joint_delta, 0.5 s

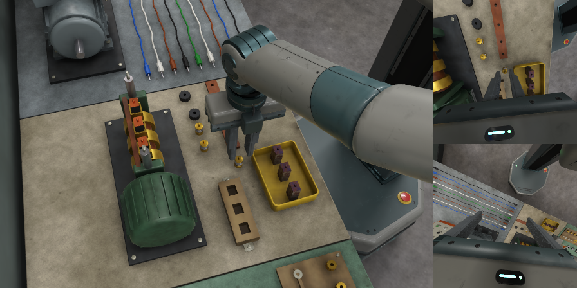R joints 125 64 -80 138 -48 104 -99, 322 -301 399, 0 0 -100, 0 100 0, 128. L joints 95 20 -113 107 -92 68 -19, 536 44 58, 0 0 -100, -96 28 0, 24. Torso joints 729. Camera 809 380 763, -29 -45 -85, -85 52 2

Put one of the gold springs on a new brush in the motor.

R499501499502498498500500 L466489474480464472505500 T502
